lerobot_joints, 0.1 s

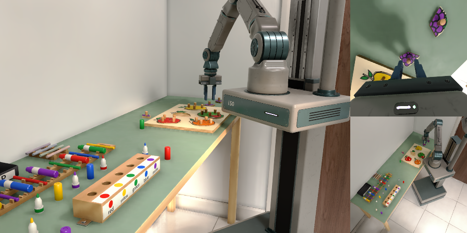R joints 113 50 13 98 -18 33 20, -67 -518 45, 0 0 -100, -94 34 0, 30. Torso joints 535. Base. Camera 982 878 369, -50 -83 -24, -86 51 1
{"j1.pos": 113.3, "j2.pos": 50.2, "j3.pos": 13.0, "j4.pos": 98.3, "j5.pos": -17.9, "j6.pos": 33.4, "j7.pos": 20.0, "grip.pos": 27, "t1.pos": 534.9, "forward.pos": 0.0, "left.pos": 0.0, "turn_left.pos": 0.0}

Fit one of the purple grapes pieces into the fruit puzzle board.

{"j1.pos": 112.7, "j2.pos": 51.6, "j3.pos": 12.4, "j4.pos": 98.0, "j5.pos": -18.1, "j6.pos": 32.1, "j7.pos": 20.3, "grip.pos": 27, "t1.pos": 534.9, "forward.pos": 0.0, "left.pos": 0.0, "turn_left.pos": 0.0}
